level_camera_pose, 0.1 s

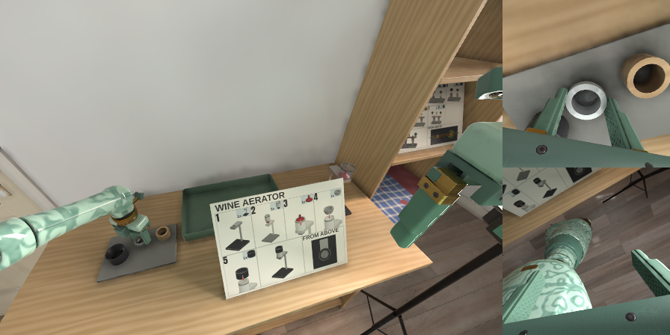R 225 184 116, 0 100 1, 100 0 1, 110. L -401 628 377, -1 100 -1, 96 1 -27, 48. Base. Camera 666, 0 62 78, 100 0 0
R556546279500600501600500501110 L400657344499600499596501473048 B500500500

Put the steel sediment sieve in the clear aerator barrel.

L400650345499600500597501475042
